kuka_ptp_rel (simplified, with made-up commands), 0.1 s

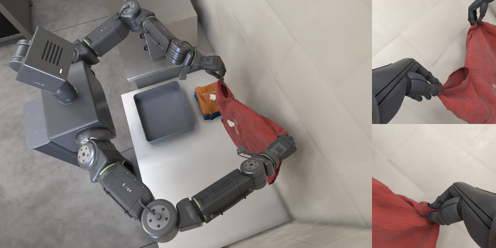R joints -62 114 56 78 149 -11 -48, 679 -402 511, 61 19 -77, 74 22 64, 0, tips 11 34 105, 18 42 105, 1 41 106, -10 38 102, -23 40 92. L joints 101 21 -89 98 45 -55 64, 594 -84 523, 40 -23 -89, -76 45 -46, 0, tips 14 -38 105, 19 -45 106, 2 -39 105, -10 -38 102, -23 -40 91. Torso joints 897. Base. Camera 309 -500 1208, 11 38 -92, 92 -38 -5

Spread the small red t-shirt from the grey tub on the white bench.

R: PTP_REL {A1 -0.61, A2 0.23, A3 0.73, A4 0.17, A5 0.11, A6 0.68, A7 -0.24}
L: PTP_REL {A1 -0.03, A2 0.56, A3 0.09, A4 0.66, A5 -0.02, A6 -0.27, A7 0.05}
